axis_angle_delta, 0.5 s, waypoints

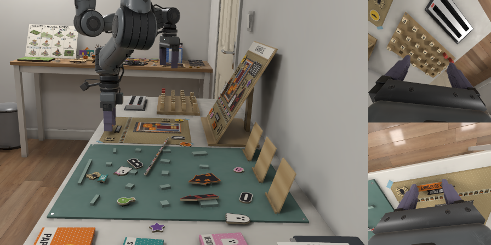R 54 2 827, 0 0 -100, 49 87 0, 61. L 430 260 993, 0 0 -100, 0 100 0, 94. Base. Camera -387 -1173 1214, 52 81 -29, 85 -53 4

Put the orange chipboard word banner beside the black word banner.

right position: 0.0 0.2 -1.3; rotation: 0.16 0.04 -0.99 0.7; gripper: 7.6
left position: 0.0 0.0 0.0; rotation: -1.00 -0.03 -0.07 0.1
base: 0.0 0.0 0.0
